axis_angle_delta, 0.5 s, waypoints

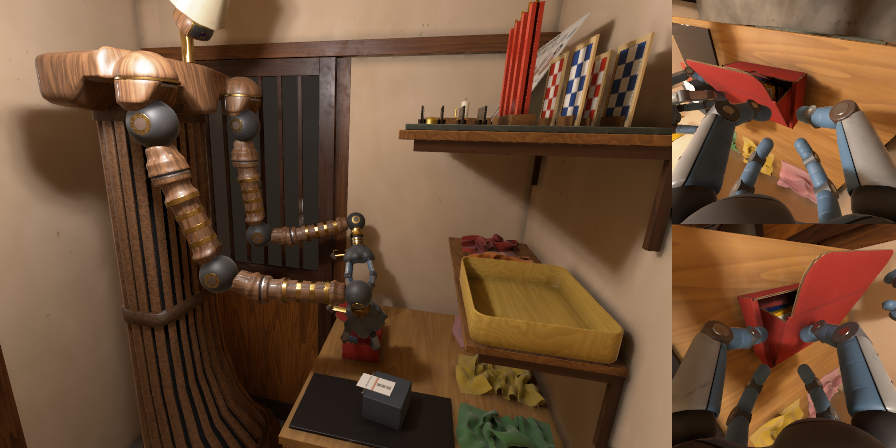R 640 29 929, 0 59 -80, 75 53 39, 70, tips 0 -45 179, 44 0 179, 0 44 179, -45 0 179. L 579 260 986, 22 -45 -87, -76 48 -44, 55, tips 0 37 179, 38 0 179, 0 -37 179, -38 0 179. Base. Camera 815 -1073 1624, -25 93 -26, 97 26 2

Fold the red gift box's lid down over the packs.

right position: 0.0 0.0 0.0; rotation: -0.82 -0.56 0.14 0.2; gripper: 7.0; thumb: 0.0 0.0 0.0; index: -0.1 -0.2 0.0; middle: 0.0 0.0 0.0; ring: 0.0 0.0 0.0
left position: -3.9 -0.3 3.2; rotation: 0.70 -0.72 -0.02 12.4; gripper: 5.6; thumb: 0.0 0.0 0.0; index: -0.1 0.0 0.0; middle: 0.0 0.0 0.0; ring: 0.0 0.0 0.0
base: 0.0 0.0 0.0
